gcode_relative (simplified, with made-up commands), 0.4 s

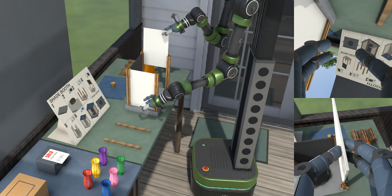R 502 8 1266, 75 -36 -55, -37 -92 10, 0, tips 0 -8 144, 12 7 146, -12 6 147. L 599 372 969, 66 -51 -56, 48 85 -21, 38, tips 0 28 145, 12 -27 146, -12 -27 147. Base. Camera 470 2083 2123, 5 -84 -54, -100 -7 1

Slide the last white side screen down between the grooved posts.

T1 G91 G1 X-0.1 Y0.1 Z-82.3
T2 G91 G1 X0.0 Y0.0 Z0.0 A0.0 B0.0 C0.0 S37.9
